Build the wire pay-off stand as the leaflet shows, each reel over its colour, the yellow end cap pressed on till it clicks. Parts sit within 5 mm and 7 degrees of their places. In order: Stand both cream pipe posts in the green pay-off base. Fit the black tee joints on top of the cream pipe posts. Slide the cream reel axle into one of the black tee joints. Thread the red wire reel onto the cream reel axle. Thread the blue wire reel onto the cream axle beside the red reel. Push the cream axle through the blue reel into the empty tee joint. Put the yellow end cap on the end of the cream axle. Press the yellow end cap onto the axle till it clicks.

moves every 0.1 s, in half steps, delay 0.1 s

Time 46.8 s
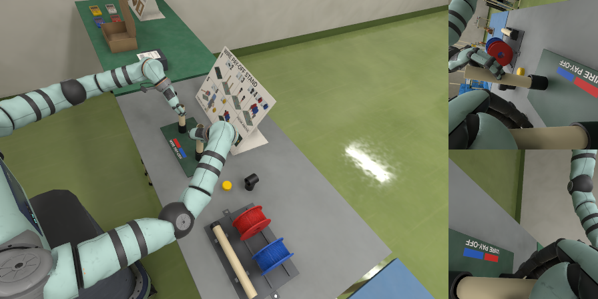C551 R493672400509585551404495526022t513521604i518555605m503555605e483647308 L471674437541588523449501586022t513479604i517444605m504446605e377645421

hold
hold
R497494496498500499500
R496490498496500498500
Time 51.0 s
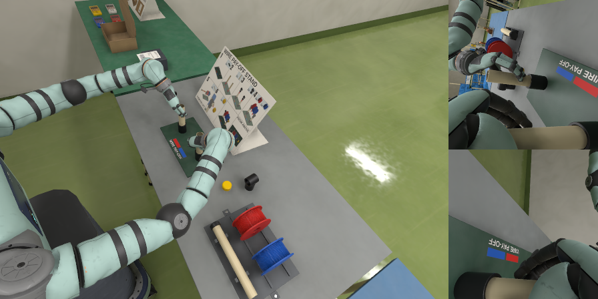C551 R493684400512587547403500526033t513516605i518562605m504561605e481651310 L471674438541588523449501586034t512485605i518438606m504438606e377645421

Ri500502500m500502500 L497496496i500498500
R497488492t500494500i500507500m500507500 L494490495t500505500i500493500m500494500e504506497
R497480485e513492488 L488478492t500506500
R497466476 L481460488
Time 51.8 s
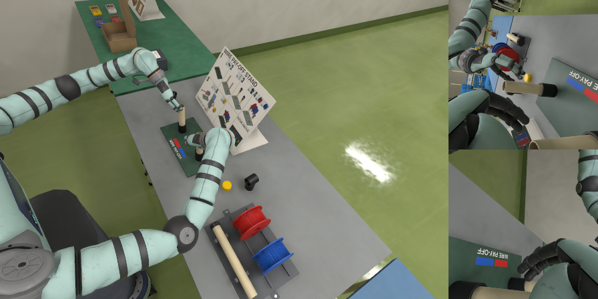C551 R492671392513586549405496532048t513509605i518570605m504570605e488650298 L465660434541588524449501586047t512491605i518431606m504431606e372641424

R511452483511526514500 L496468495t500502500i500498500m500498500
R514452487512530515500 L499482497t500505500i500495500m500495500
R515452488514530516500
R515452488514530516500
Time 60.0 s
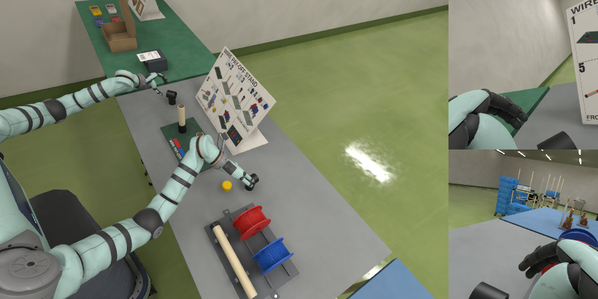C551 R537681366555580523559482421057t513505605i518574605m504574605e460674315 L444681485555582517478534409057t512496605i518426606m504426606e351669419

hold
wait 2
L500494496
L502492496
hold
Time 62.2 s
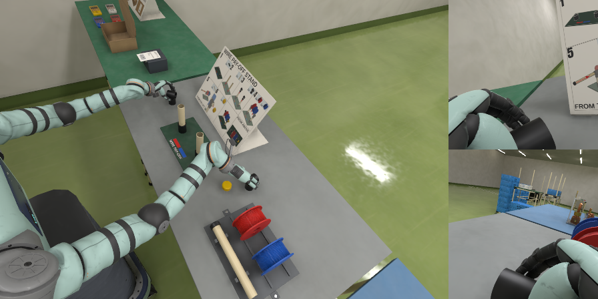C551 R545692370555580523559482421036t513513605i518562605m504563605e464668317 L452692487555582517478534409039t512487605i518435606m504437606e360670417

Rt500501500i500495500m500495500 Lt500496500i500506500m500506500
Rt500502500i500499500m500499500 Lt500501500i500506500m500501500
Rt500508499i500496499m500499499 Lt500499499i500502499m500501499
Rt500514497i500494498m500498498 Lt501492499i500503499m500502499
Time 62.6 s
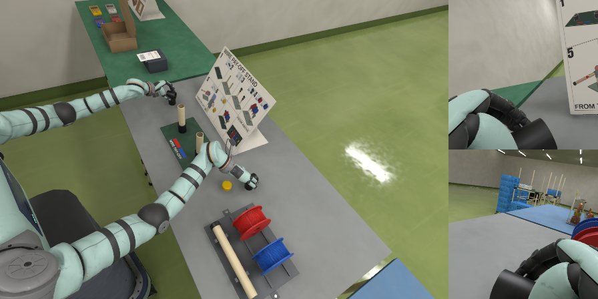C551 R545692370555580523559482421034t513513605i518560606m504560606e464668317 L452692487555582517478534409035t512487605i518440606m504440606e360669417

Rt501516497i499492498m500497499 Lt501486498i500506499m500505499
Rt501515497i499491498m500495499 Lt501484497i500508498m500505498
Ri499490498m500494499
Ri500490498 Li500509498m500506498
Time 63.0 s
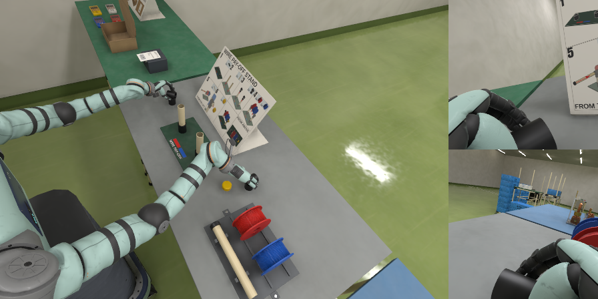C551 R545692370555580523559482421032t513516604i517560605m504560605e464668317 L452692487555582517478534409032t513484604i518440605m504440605e360670417

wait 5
R500496496
hold
hold
hold
R497488496 L499488497
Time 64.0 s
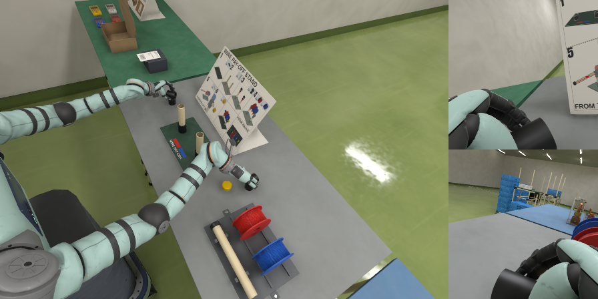C551 R545692370555580523559482421031t513516604i518560605m504560605e464668317 L452692487555582517478534409032t513484604i518440605m504440605e360670417

R497476496 L500478496
R494462499500496500500 L501464489500502500500
R485452503500492500500e505500496 L504450484500506500500
R473448509500484500500e500510491 L509440469500512500500
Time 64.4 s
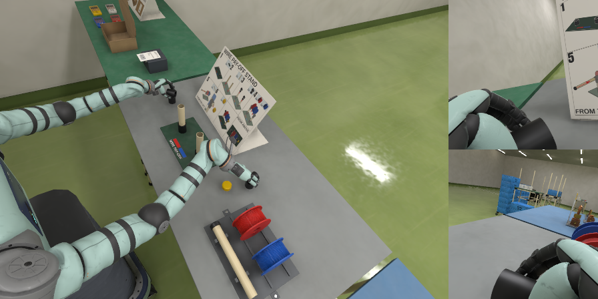C551 R544686370554580524560482422031t513516604i518560605m504560605e465668316 L452687486555582516477534409032t513484604i518440605m504440605e359668418

R464448513500474500500 L515436454500518500500
R457450519501468498500 L521432441500524500500
R451454522500464500500 L526432430500528500500
R450456524500464500500 L528432427500530500500
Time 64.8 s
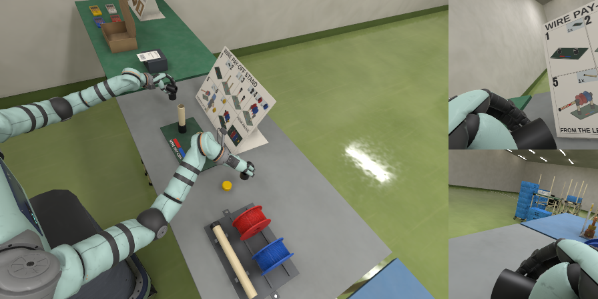C551 R536676375549580535575482436031t513516604i518560605m504560605e462674313 L456674475557582508463534413032t513484604i518440605m504440605e357665420

R450456524500464500500 L529434425500532500500
R450456524502462501500e512502486 L529434425500532500500
R449456526502462501500e529494479 L531432426500532500500
R450456524500462500500e534486481 L531432426498532499500
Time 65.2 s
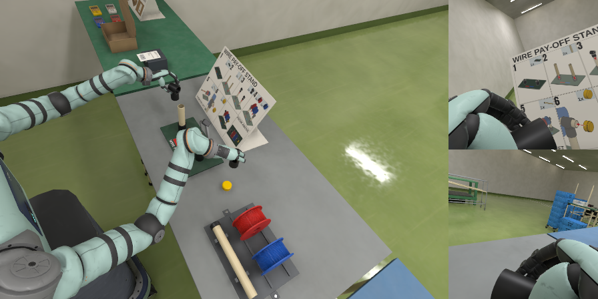C551 R524666382537580547590482460031t513516604i518560605m504560605e464675310 L462660459557582495444534425032t513484604i518440605m504440605e359659423

R450454524500464500500e537480485 L528436427498530499500
R451454527500464500500e532476489 L525446432500530500500
R451456527501462503500e521480497 L524460440500532500500
R449454526501462503500 L517482457498528499500
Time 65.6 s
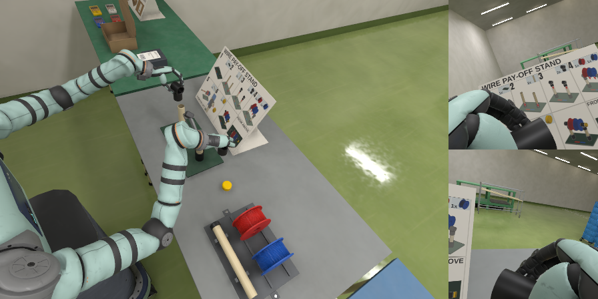C551 R512657389522580555597482487031t513516604i518560605m504560605e469671308 L468648443554582482428534440032t513484604i518440605m504440605e364653424

R450454524500462500500 L509500473498524499500
R451456527500462500500 L505506487501516498500
R451458527502462501500 L501508494501510498500
R457468523502462501500 L500504496
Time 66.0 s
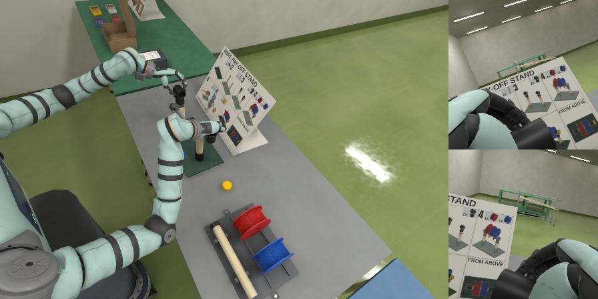C551 R501648395505581559597482516031t513516604i518560605m504560605e470668311 L470648438551582474420534451032t513484604i518440605m504440605e365654423

R464480518500464500500
R478498509500466500500e519492485
R489512504502468501500
R496514500501478503500
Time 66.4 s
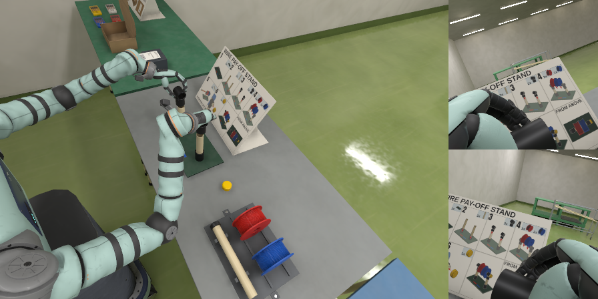C551 R493646400489581558589482542031t513516604i518560605m504560605e473666308 L470649438551582473419535452032t513484604i518440605m504440605e365654423

R499510497499486502500
R499504497
hold
R499498497502500501500
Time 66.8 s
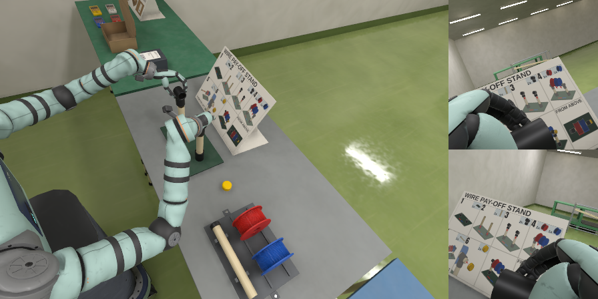C551 R493649400483581557585483550031t513516604i518560605m504560605e474667307 L470649438551582473419534452032t513484604i518440605m504440605e365654423

L497496496
hold
R499496497t502514497
R499498497 L501498498499500502500
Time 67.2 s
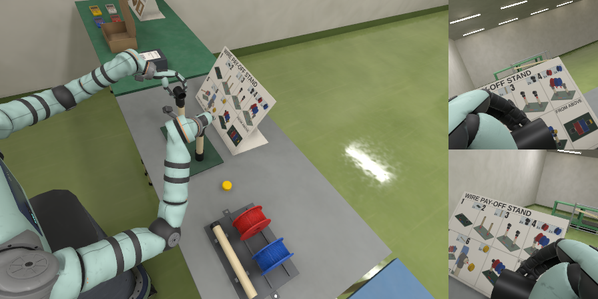C551 R493649400483580557585483550031t513516604i518560605m504560605e474667307 L470649438551582473419535452032t513484604i518440605m504440605e365654423

R498500499 L501502498499502502500
R500502500503502499500 L501506498499504502500
R500504500 L500508500
R498508499 L500508500
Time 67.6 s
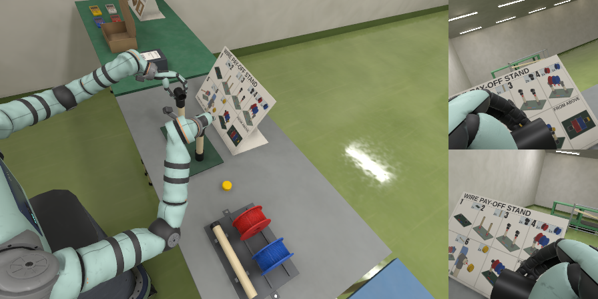C551 R493650400483580558585482549031t514516604i518560605m504560605e474668306 L471651438549582471418533454032t513484604i518440605m504440605e366655423

R498510499500502500500 L499510497
R499512497 L499514497
R499516497 L499518497
R499526497 L497524496
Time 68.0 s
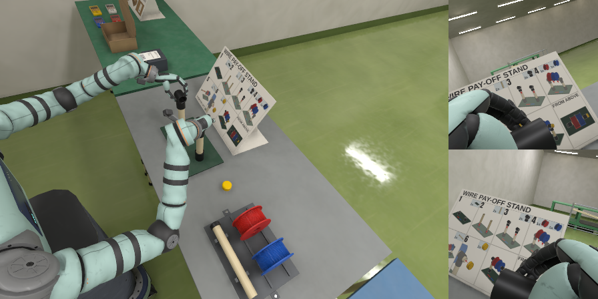C551 R493654401484580558586482548031t514516604i518560605m504560605e473670305 L471655438549582471418533454032t513484604i518440605m504440605e365657422

R499534497 L497528496
R499530497 L499524497
R500520496 L499516497
R498508495 L499506497
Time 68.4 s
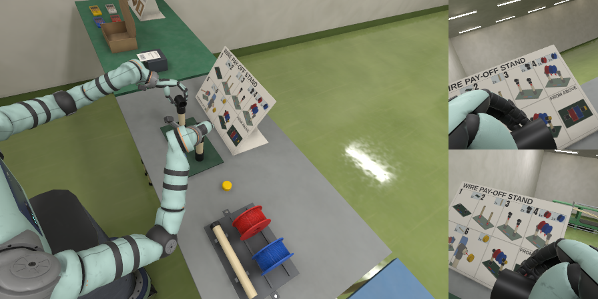C551 R493661401484580558586482548031t514516604i518560605m504560605e471674303 L471661438549582471418533454032t513484604i518440605m504440605e364660421

R497500496 L497500496499500502500
hold
hold
Rt501511499i499493499m500496499 Lt501489498i499507498m500505499
R501500498t500504500i500498500m500499500 L501500498t500496500i500502500m500502500
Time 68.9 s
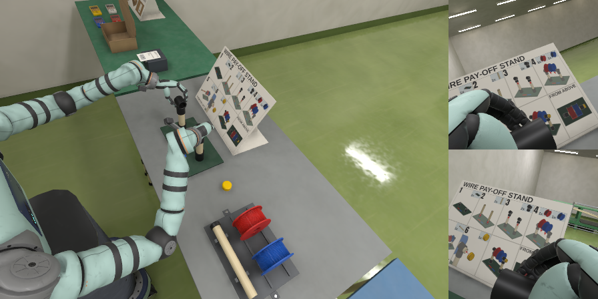C551 R493661400484580558586482548031t514516604i518560605m504560605e471674303 L471661438549582471418532453032t513484604i518440605m504440605e364660421

Rt500499500i500501500m500501500 Lt500501500i500499500m500499500
Rt500499500i500501500 Lt500501500i500499500m500499500
Rt500498500i500502500m500502500 Lt500502500i500498500m500498500
Rt500498500i500502500m500503500 Lt500502500i500498500m500498500
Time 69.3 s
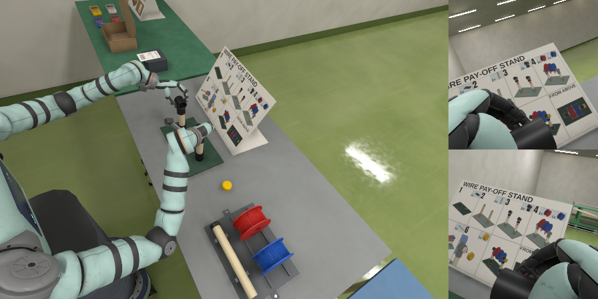C551 R493661400484580558586482548035t514514605i518562606m503561605e471674303 L471661438549582471418532453035t513486604i518438605m504439605e364660421

Rt500495500i500506500m500507500 Lt500505500i500494500m500494500
Rt499496500 Lt500505500
Rt499498500 Lt500503500
Lt500499500
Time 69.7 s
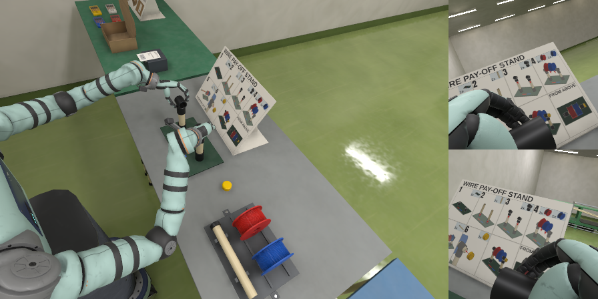C551 R493661400484580558586482548044t513510605i518567606m503567605e471674303 L471661438549582471418532453045t513490604i518433605m504433606e364660421

R498492495t500497500i500505500m500505500 L494490499t500503500i500496500m500495500
R501486489t500494500i500507500m500507500 L488480501t500506500i500494500m500493500
R505478482 L481468506i500494500
R508468471 L475458510
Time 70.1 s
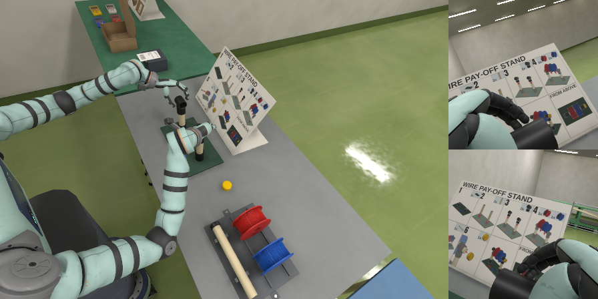C551 R494660399484580558586482548054t513506605i518573606m503573605e472674302 L469659439549582471418532453054t513494604i518428605m504428606e363658422

R512466454501500498500 L475458510t500501500
R516474441 L481466506
R520490429499500497500t500504500i500496500m500495500 L487480503
R524508418498502495500 L496490500
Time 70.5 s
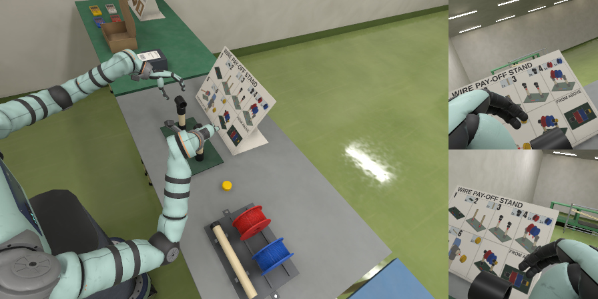C551 R497654389485580559586481548058t513504605i518575606m503574605e475675295 L465652441549582471418532453058t513496604i518425605m503426605e360655424

R526520410499502493500i500496500m500495500
R527526406499500493500t500504500i500496500m500497500
R527528406499500493500i500498500
R526530405499502493500t499500500
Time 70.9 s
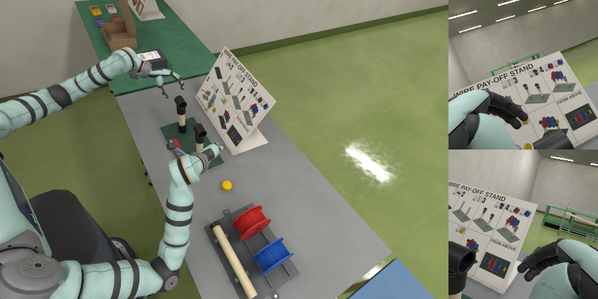C551 R502659369490581558585477547047t513509605i518569606m503569605e475682277 L464651442549582471418532453058t513496604i518425605m503426605e360655424

R526530405496502494500t500501500i500498500m500499500
R527530406496500494500t500507499i500495499m500497499
R527530406499500493500t500501500i500499500m500499500
R525528407499502493500i500501500m500501500
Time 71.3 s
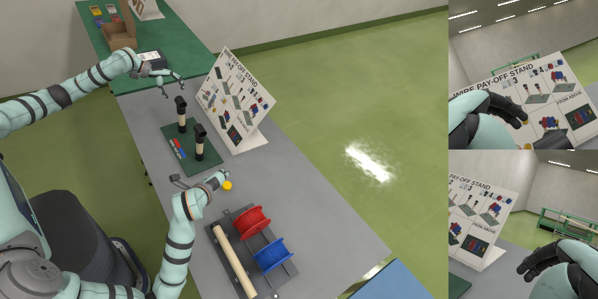C551 R508667348495582557584473547041t513513604i518566605m503567605e471686256 L464651442549582471418532453058t513496604i518425605m503426605e360655424

R525528407498502495500
R527530408498500495500m500501500
R527530408497500492500e458506429
R525528407497502492500e453506438
